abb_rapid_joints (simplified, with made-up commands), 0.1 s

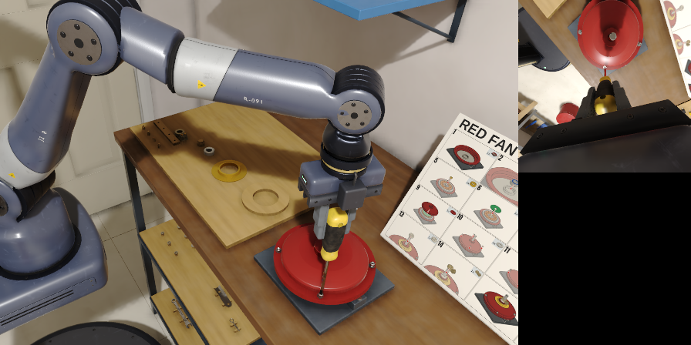R joints 46 42 52 0 86 -118, 444 -400 216, 0 0 -100, 95 -32 0, 31. Torso joints 498. Base. Camera 52 -738 715, 46 63 -62, 82 -57 3
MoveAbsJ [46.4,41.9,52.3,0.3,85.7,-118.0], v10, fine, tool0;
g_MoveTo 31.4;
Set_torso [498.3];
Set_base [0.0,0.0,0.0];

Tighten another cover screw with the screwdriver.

MoveAbsJ [46.3,42.5,51.7,0.5,86.0,-87.5], v30, fine, tool0;
g_MoveTo 21.8;
Set_base [0.0,-0.2,0.0];
